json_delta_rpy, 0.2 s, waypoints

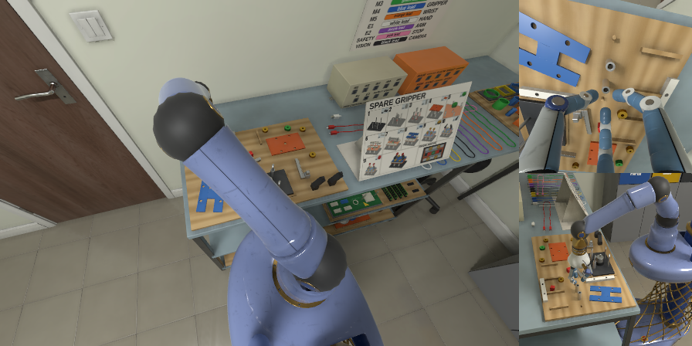R 529 164 98, 0 0 -100, 94 -34 0, 25, tips 0 -20 146, 18 10 147, -18 10 146. Base. Head -15 57. Camera 7 133 728, 52 -14 -84, -27 -96 0

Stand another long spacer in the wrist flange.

{"arm": {"position": {"x": 0.0, "y": 0.0, "z": -6.0}, "rotation": {"roll": 0.0, "pitch": 0.3, "yaw": 0.6}, "grip": 0.19, "thumb": {"thumb_x": 0.0, "thumb_y": -2.0, "thumb_z": 0.0}, "index": {"index_x": 1.0, "index_y": 1.0, "index_z": -1.0}, "middle": {"middle_x": -0.2, "middle_y": 0.1, "middle_z": 0.0}}, "base": {"forward": 0.1, "left": 0.0, "turn_left": 0.0}, "head": {"pan": 0.3, "tilt": 0.0}}
